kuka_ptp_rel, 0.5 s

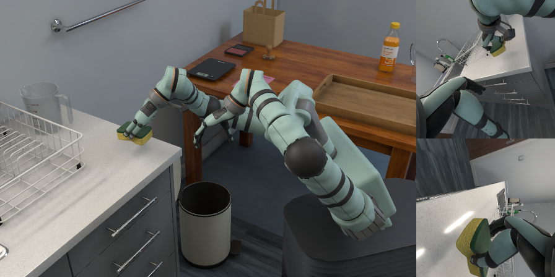R joints 118 56 -33 83 99 -117 23, 723 -192 993, 41 -38 -83, 68 73 0, 41, tips 12 13 105, 18 65 105, 4 66 105. L joints 171 44 -88 92 141 -112 119, 509 -41 1021, 0 0 -100, -100 0 0, 81, tips 13 10 103, 18 -89 104, 3 -90 105. Torso joints 15. Camera 754 1033 1747, -17 -82 -54, -98 21 -1

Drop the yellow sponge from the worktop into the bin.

R: PTP_REL {A1 -2.08, A2 2.44, A3 2.38, A4 2.51, A5 0.70, A6 1.83, A7 -1.65}
R: GRIP(29.4)
R: SET_thumb({thumb_x 0.2, thumb_y -3.5, thumb_z 0.4})
R: SET_index({index_x 0.2, index_y 2.5, index_z 0.5})
L: PTP_REL {A1 0.06, A2 -0.08, A3 -0.01, A4 -0.04, A5 0.05, A6 -0.03, A7 0.04}
